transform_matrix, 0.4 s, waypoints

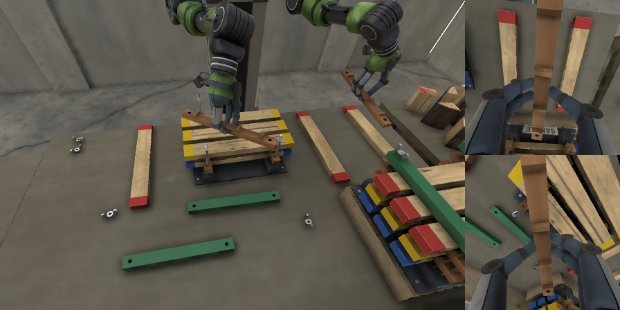R 505 -139 217, 5 9 -99, -80 60 1, 18, tips 0 -17 144, 12 18 146, -12 18 146. L 398 351 199, 1 0 -100, -1 100 0, 18, tips 0 16 144, 12 -19 146, -12 -19 146. Base. Camera 965 -222 629, -64 14 -75, 19 98 3
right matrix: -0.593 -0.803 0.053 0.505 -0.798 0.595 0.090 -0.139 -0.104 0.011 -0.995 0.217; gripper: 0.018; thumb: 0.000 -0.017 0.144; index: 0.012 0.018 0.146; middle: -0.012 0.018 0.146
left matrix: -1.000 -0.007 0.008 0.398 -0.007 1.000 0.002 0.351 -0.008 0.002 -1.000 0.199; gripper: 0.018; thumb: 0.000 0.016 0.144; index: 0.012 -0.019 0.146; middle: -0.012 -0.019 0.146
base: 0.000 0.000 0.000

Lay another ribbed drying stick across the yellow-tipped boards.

right matrix: -0.902 -0.423 0.084 0.447 -0.419 0.906 0.059 -0.173 -0.101 0.018 -0.995 0.217; gripper: 0.003; thumb: 0.000 0.004 0.134; index: 0.012 -0.001 0.138; middle: -0.012 0.000 0.139
left matrix: -1.000 -0.008 0.000 0.396 -0.008 1.000 -0.004 0.343 0.001 -0.004 -1.000 0.204; gripper: 0.004; thumb: 0.000 -0.003 0.136; index: 0.012 -0.001 0.139; middle: -0.012 -0.001 0.139
